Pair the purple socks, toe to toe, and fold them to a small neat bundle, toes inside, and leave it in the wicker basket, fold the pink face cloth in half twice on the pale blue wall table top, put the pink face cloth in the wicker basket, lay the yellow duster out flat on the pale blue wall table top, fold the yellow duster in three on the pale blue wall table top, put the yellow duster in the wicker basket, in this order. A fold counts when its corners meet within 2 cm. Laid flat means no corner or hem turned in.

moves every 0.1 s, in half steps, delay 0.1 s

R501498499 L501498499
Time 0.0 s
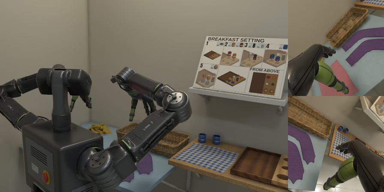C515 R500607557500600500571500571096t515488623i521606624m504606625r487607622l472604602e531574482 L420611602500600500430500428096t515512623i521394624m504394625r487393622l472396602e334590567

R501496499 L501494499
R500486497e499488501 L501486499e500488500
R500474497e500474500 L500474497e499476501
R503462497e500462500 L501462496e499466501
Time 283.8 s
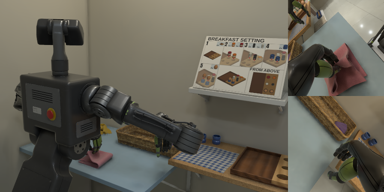C515 R524657572500600500530500595046t515517624i521577626m504577625r488577622l473579609e541601476 L433673606500600500415500553003t516455624i520435624m504439626r487443622l473441610e340609617

L489500503
L486500503
L487500505
L492500503
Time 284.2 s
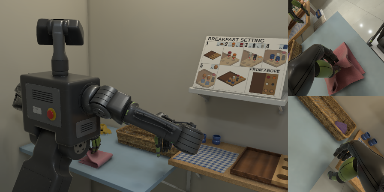C515 R524657572500600500530500595046t515517624i521577626m504577625r488577622l473579609e541601476 L431673606500600500415500553003t516455624i520435624m504439626r487443622l473441610e339608617

hold
hold
L497498500t504469482i500515495l500499500
L496498502t502482491i500508498m501505497r500494501l499494501
L496498502t500510499i500494500m500490499r500487501l499485501
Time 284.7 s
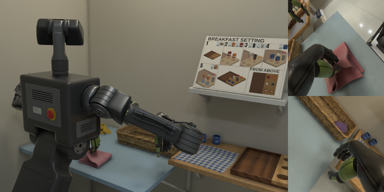C515 R524657572500600500530500595046t515517624i521577626m504577625r488577622l473579609e541601476 L430673607500600500415500553003t516455624i521435624m504439626r487443622l473441610e338608616

L494496500t499526501i500484501m500482500r500477500l500482500
Lt499533501i500482501m500484500l500486500
L496496502t499528500m500487500r500488499l501488499
L490490505t500513499i500496500m500494499
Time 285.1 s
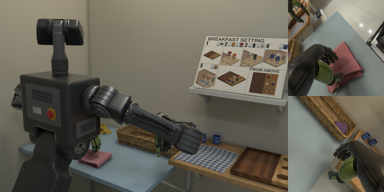C515 R524657572500600500530500595046t515517624i521577626m504577625r488577622l473579609e541601476 L429673607500600500415500553047t515482625i521419625m504422626r487420622l472422610e337607616

L483484509t500503500
L478484512t500499500i500501500
L474486517500498497500
L463492526497496492500
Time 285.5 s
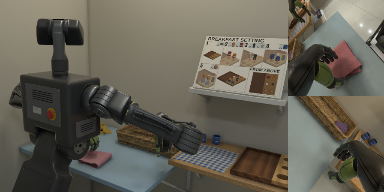C515 R524657572500600500530500595046t515517624i521577626m504577625r488577622l473579609e541601476 L426670610500600500415500553056t515489624i521418625m504418625r487418622l473416610e335605616

L454500536492494488500
L447504543492494485500
L448504545492494485500
L458504537494494489500
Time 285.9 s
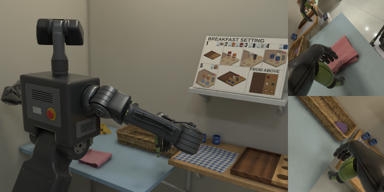C515 R524657572500600500530500595046t515517624i521577626m504577625r488577622l473579609e541601476 L416670618510599495414511549056t515489624i521418625m504418625r487418622l473416610e327599612

L470504524497496492500
L485502511498498496500
hold
L499498499500500500500
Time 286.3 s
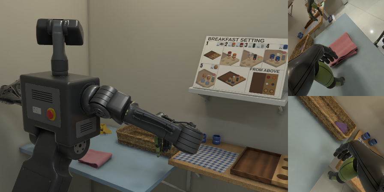C515 R524657572500600500530500595046t515517624i521577626m504577625r488577622l473579609e541601476 L411671623515599492413517546056t515489624i521418625m504418625r487418622l473416610e323597610

hold
hold
L513500482501498501500t500495500i500505500m500505500r500505500l500503500e502496504
L527504468502496504500
L539508454502494504500t500495500i500505500r500505500l500503500
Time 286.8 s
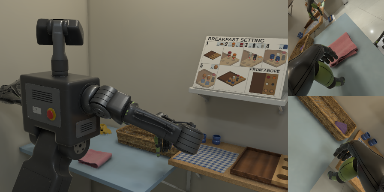C515 R524657572500600500530500595046t515517624i521577626m504577625r488577622l473579609e541601476 L412672622515599492413517546054t515488624i521419625m504419625r487419622l473417610e323597610

L546510447502492504500t500496500i500504500m500504500r500504500l500503499
L547508445503492506500i500502500m500501500l500504500
L543510450503492506500t500489499i500506499m500503500l500503500
L528518463t500497500i500503500m500501500
